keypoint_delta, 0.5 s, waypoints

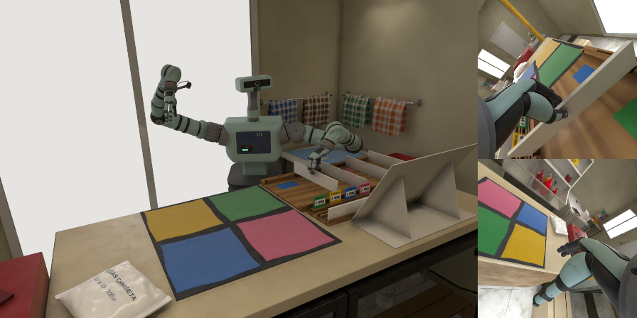R -302 241 1388, 0 100 0, -8 0 -100, 81, tips 13 -10 103, 18 89 104, 3 90 105. L 311 513 1352, -5 100 -2, 89 5 45, 4, tips 13 -32 105, 18 -48 106, 4 -49 105. Base. Camera 589, -2 31 95, 100 5 0

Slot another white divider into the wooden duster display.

R500500500 L500502500497499498505500503t501490497i499506498m500504498 B500500500
